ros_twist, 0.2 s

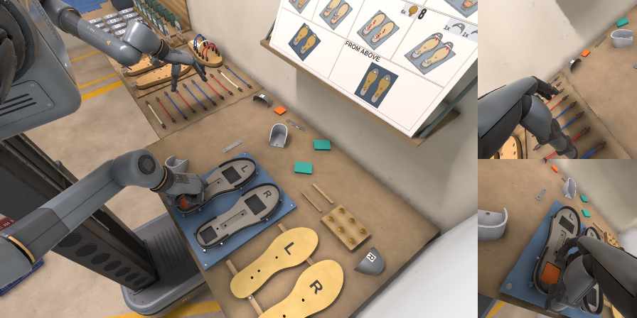R 218 -190 887, -17 -9 -98, 98 -11 -16, 27, tips 17 16 108, 27 76 109, 6 43 74, -13 40 66. L 409 190 984, -1 0 -100, -100 0 1, 96, tips 17 13 122, 29 -106 123, 6 -107 125, -18 -107 121. Base. Camera 199 -577 1529, 27 54 -79, 86 -51 -6

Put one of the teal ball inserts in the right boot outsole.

right_twist: {linear: {x: 0.006, y: -0.004, z: 0.030}, angular: {x: 0.00, y: 0.00, z: 0.00}}
right_gripper: {position: 0.029}
right_thumb: {thumb_x: -0.002, thumb_y: -0.008, thumb_z: 0.000}
right_index: {index_x: -0.002, index_y: 0.010, index_z: 0.000}
right_middle: {middle_x: 0.000, middle_y: 0.000, middle_z: 0.000}
right_ring: {ring_x: 0.000, ring_y: 0.000, ring_z: 0.000}
left_twist: {linear: {x: 0.000, y: 0.000, z: 0.000}, angular: {x: 0.00, y: 0.00, z: 0.00}}
left_gripper: {position: 0.096}
left_thumb: {thumb_x: 0.000, thumb_y: 0.000, thumb_z: 0.000}
left_index: {index_x: 0.000, index_y: 0.000, index_z: 0.000}
left_middle: {middle_x: 0.000, middle_y: 0.000, middle_z: 0.000}
left_ring: {ring_x: 0.000, ring_y: 0.000, ring_z: 0.000}
cmd_vel: {linear: {x: 0.000, y: 0.000}, angular: {z: 0.00}}
